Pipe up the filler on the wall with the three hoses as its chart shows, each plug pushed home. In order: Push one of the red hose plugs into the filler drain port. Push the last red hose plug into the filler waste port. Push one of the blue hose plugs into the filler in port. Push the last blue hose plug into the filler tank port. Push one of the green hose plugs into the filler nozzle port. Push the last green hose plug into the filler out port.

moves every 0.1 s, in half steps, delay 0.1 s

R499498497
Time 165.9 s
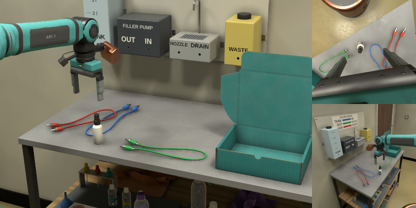C522 R438662666500600500423500563110

B500504501
B500515502
B500530504
R495498502 B501543506
B501553508
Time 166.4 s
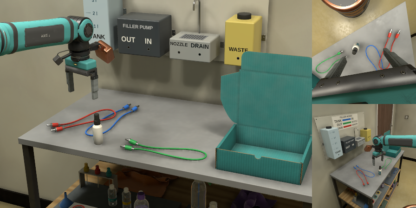C522 R431662672500600500422500563110

B500558509
B500559509
B500556508
B501548507
B501537506
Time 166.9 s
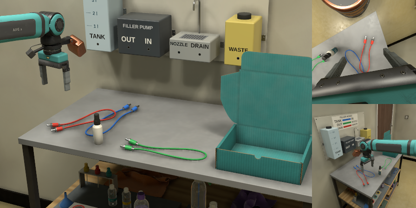C522 R403662694500600500420500560110

B500523504
hold
hold
hold
hold
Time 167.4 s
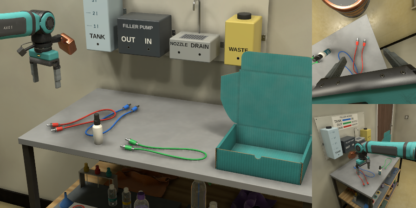C522 R396662699500600500420500560110

hold
hold
hold
R505504504504512501460
R514514509507524505460
R522550515504534512460
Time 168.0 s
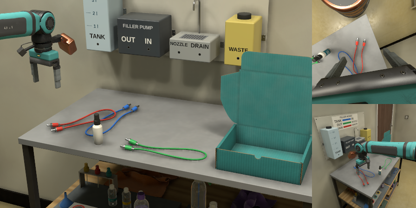C522 R396662700500600501421499561099

R523586518497540520460
R520604514477540532467
R514598508463534541500
R506588502462526539500
R499580497470518529500
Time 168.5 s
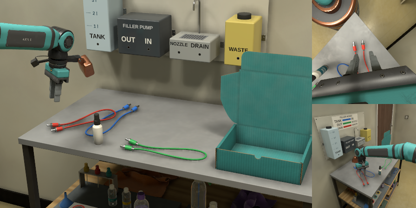C522 R401681703479598492444495583031

R492566493483510517500
R491550495491504507500
R493528495
hold
hold
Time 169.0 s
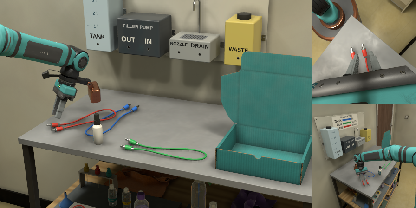C522 R400696703464591480452500588031

hold
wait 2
R500496500
hold
R499496497
hold
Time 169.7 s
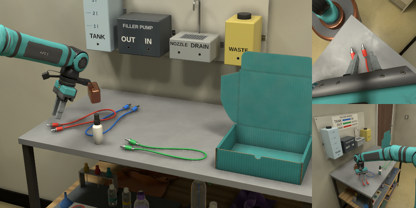C522 R400696703465591480452500588031

hold
hold
R496516499499500502500
R493532497499498504500
R493540497498498506500
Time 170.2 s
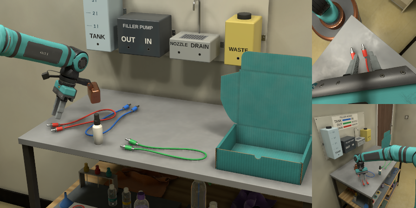C522 R399698702464591480452500588031

R493534495
R493528495
R495520496
R497512497
hold
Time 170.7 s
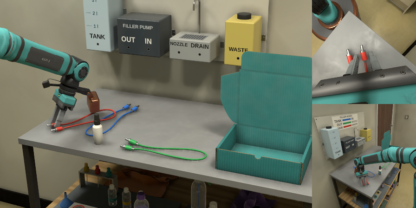C522 R398705702462590479451500587031

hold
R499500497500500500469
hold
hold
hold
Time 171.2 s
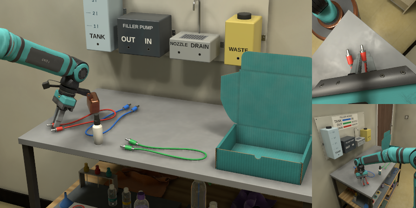C522 R398706702462590479451500587014

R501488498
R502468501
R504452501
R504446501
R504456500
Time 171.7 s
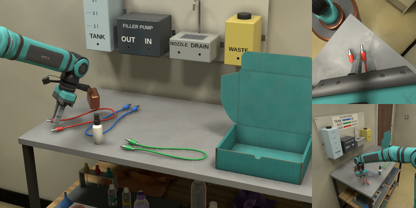C522 R399700702463590479451500587015

R503474499
hold
R498498499
hold
hold
hold
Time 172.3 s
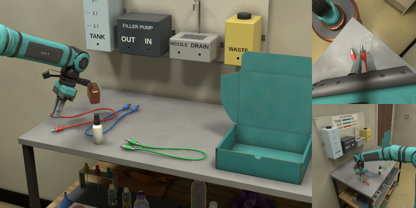C522 R399696702462590479451500587014

R506474502500508494500
R514448509501520485500
R530428522506534474500
R547422535511544466500
R562426545518552460500
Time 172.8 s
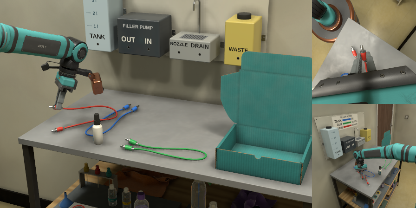C522 R403686705470594486466503594014

R569430548524556460500
R578436549528558461500
R585440547529558464500
R594440540529558468500
R603442529528558477500
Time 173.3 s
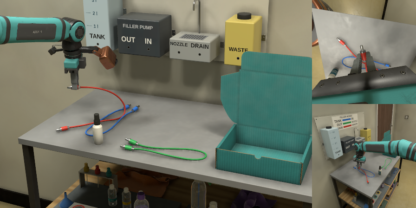C522 R421670717501599513511487599014

R609442516526558482500
R616446506521556489500
R620448495517554494500
R625450486515552499500
R624454477512550502500
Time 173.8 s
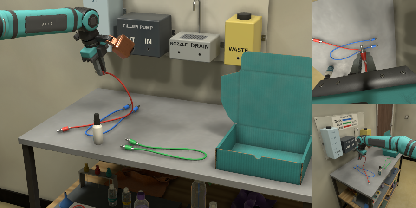C522 R448657720520595526552468579014

R624458473509550504500
R623462470509550505500
R623466470508550507500
R623472470509552510500
R622476472508554512500
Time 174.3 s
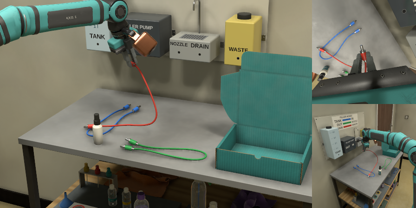C522 R478648714525594524581466548014

R620482471508556514500
R618488470508556514500
R614498471507558516500
R613502475506560517500
R613506485504560517500
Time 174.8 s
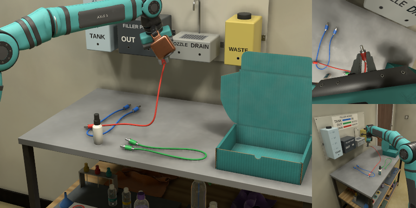C522 R507646707523595519597476503014

R609504501505556515500
R594500523504546512500
R577494538503536508500
R553490546503522503500
R533488543502512501500
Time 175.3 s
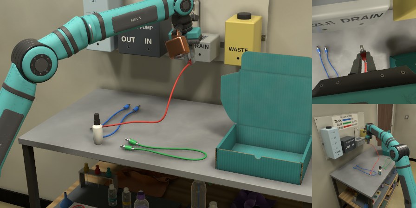C522 R531647711519597513592487463014

R513490527
R503494510501502498500
hold
hold
hold
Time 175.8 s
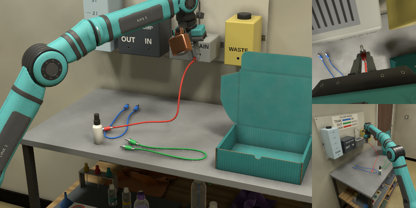C522 R534646715520597513591487460014

hold
hold
R496496500
hold
R496496500
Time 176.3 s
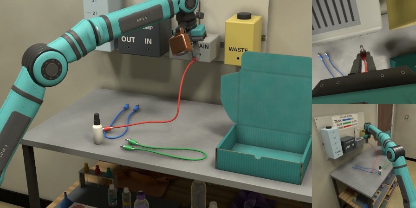C522 R534646715520597513591487460014

R496496500
hold
hold
hold
R500496506497500501500
R503494514495502502500
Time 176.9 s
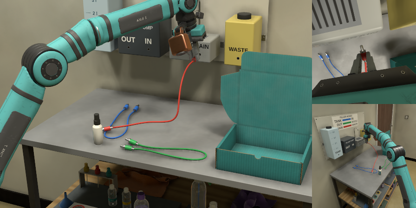C522 R534646716520597513591487460014

R505496519
R505498519
R503496514
R503496514
R505496515
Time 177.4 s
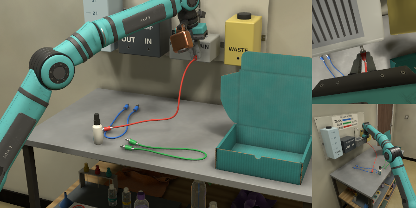C522 R536645720519598511590487459014

R505498515
hold
R498496506
R497496503503498499500
hold
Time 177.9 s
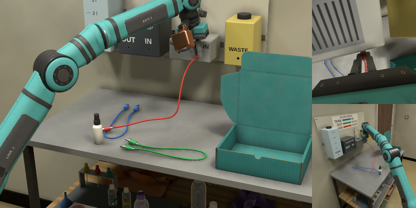C522 R537646721519598510590487459014

hold
hold
R502496511
R505496521
R508496529505498498500
R509496531
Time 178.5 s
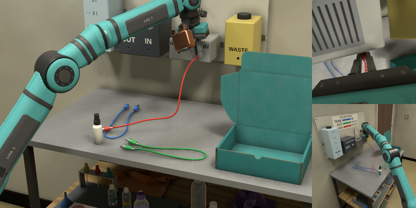C522 R537645722518598510591487460014

R510498530510500495500
hold
R505500519
R505500519
hold
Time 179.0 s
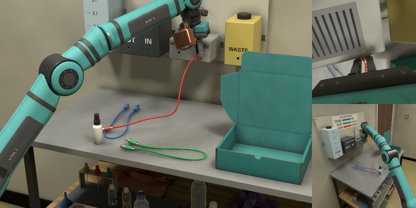C522 R538645724518598510591488459014

hold
R502500511506498496500
R499500504503498497500
R494500498
R491500495501500498500
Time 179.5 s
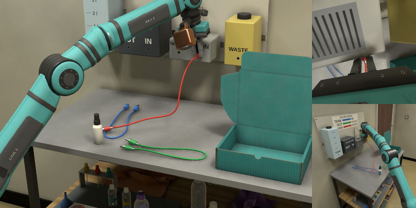C522 R538645724518598510591487460014

R491500495
hold
R491500495501498503500
hold
R491500495
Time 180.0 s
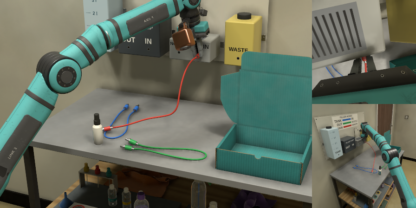C522 R538645724520598510590486459014

R496496499500500500500
hold
hold
hold
R496496499
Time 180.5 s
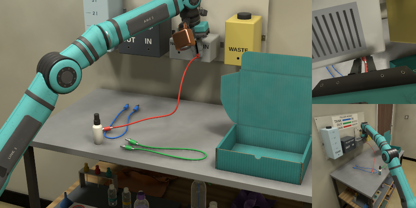C522 R538645724519598510590486459014

hold
hold
hold
R496496499
hold
hold
hold
R498496499500500500517
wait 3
R494496498
R484484481500494500500
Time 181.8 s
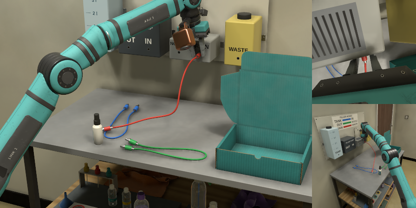C522 R538645724519598510590486459031

R472470457500488500500
R459468435500480494500
R454480425501472485500
R444500427501464481500
R429528434496454481500
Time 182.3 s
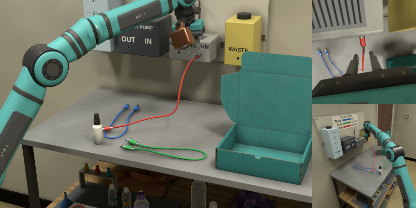C522 R532641714521597513594483471031

R413554443489446485500
R399564455484440492500
R392562463479436498500
R387560470478434502500
R386558473479434505500
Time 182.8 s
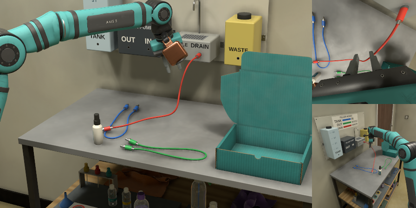C522 R512653701524596516595473517031

R383556475480434507500
R385556477481434510500
R385556477483434511500
R384556479485434511500
R385558477487434512500
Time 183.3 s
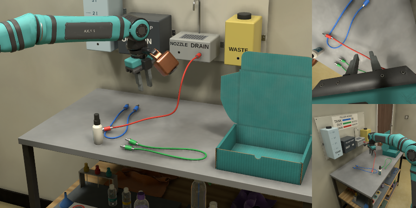C522 R485667695511599510572485568031

R388562479489434513500
R392566480491434514500
R400568481492438514500
R417566483495448513500
R437562486498458512500
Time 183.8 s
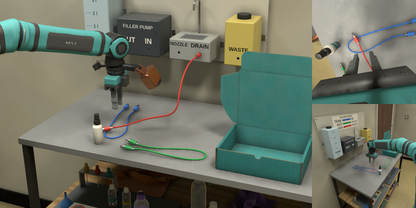C522 R459683690498600503526498597031

R461552491499472508500
R479540494500484504500
hold
R498504499500498500500
hold
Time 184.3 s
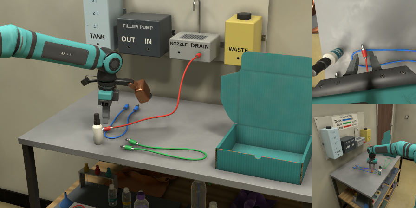C522 R450695688491600500504500600031

hold
R501512498501498503500
R503526499500496504500
R504534500500494506500
R504532500500494506500
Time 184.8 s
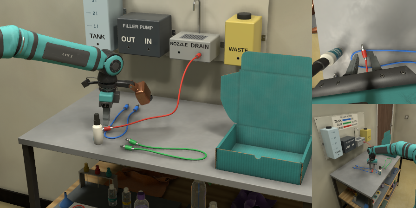C522 R450698688490600500502500600031

R503528497500494506500
R501524496
R501516498
R500512500
hold
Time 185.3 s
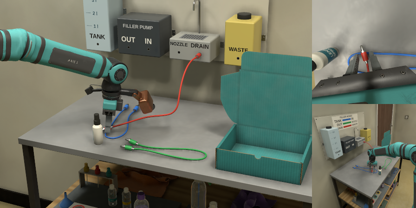C522 R451705688486599499498500600031

hold
R498502499500500500469
hold
hold
hold
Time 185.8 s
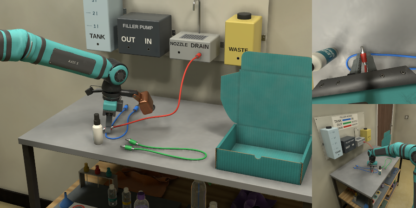C522 R451705688486599500498500600016

R499498497
R499482497
R496462499
R496448500
R496448499
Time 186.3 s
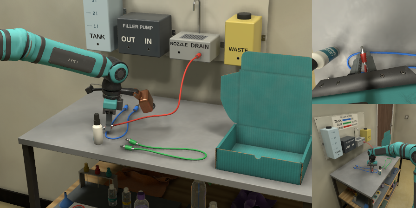C522 R451702688486599500498500600015

R498464499
hold
hold
hold
hold
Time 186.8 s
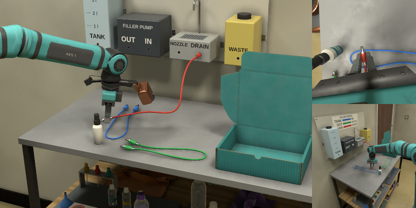C522 R451696688486599500498500600015

hold
R497498497
hold
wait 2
R500472500500506496500
R500440500501514492500
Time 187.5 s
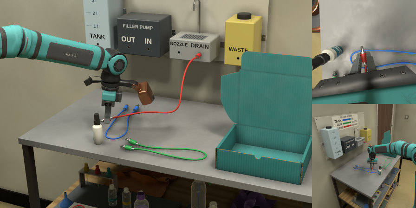C522 R451696687486599500498500600015

R500402500503522486500
R502378501506526483500
R502364501509530482500
R501360503511530483500
R501360503513532483500
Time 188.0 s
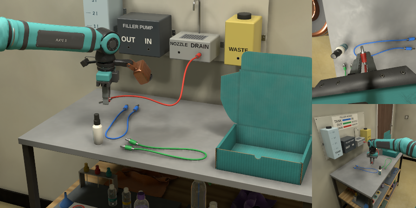C522 R451673688497600505516496599015

R505360504513532482500
R513362501515534482500
R523364500515534484500
R542370497516536487500
R560378495516538487500
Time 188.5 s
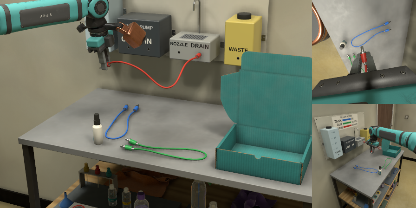C522 R454640688514598515541481589015

R583392491515538489500
R599406489514538492500
R615424486510538495500
R624438483510536497500
R633452483510534497500
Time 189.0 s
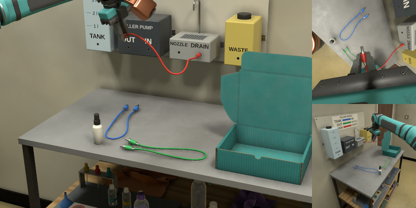C522 R474615686526595520564468570015

R636464481507532498500
R639478485507534498500
R640490487508534497500
R639504489509536493500
R637516490510538491500
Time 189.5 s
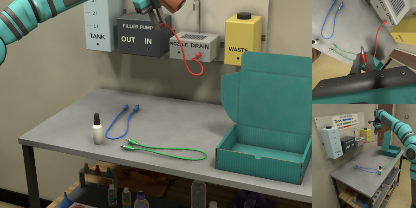C522 R507607683532593518581463546015

R631534494511540487500
R624552500513540483500
R612570504516540480500
R602584509518538477500
R590594515518536475500
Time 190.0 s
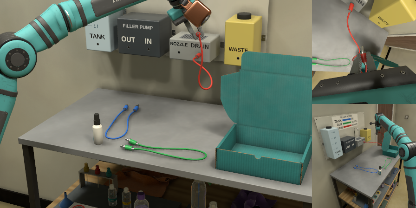C522 R538617682546587515586452514015

R584598521516534474500
R582596532518532475500
R580588542519528477500
R572566553518524481500
R561544560515518484500
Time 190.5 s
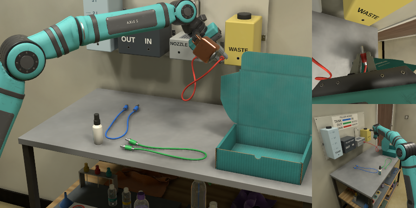C522 R562641690567573511574436480015

R544520558509512488500
R529504548505506491500
R513496527
R503494510503500499500
hold
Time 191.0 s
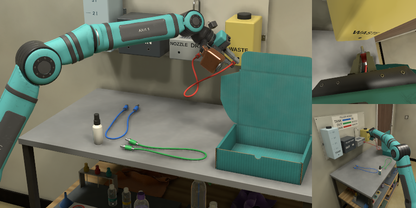C522 R571646700573568510567432470015

R496498499500500500500
hold
hold
R497496501
hold
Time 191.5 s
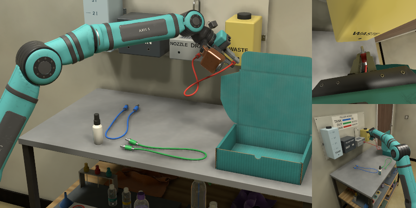C522 R571646700573568510567432470015

hold
hold
hold
R502496507
R505496515501498498500
R507498520
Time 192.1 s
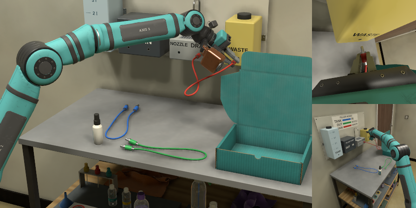C522 R571646701573568511567432470015

R506496517
R504494517
R502496516
R502496516502498501500
R503496514
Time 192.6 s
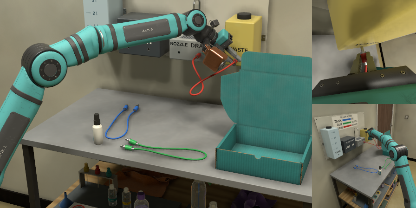C522 R573646706573567511567432470015

hold
R502498507501500498500
hold
hold
hold
R506498513
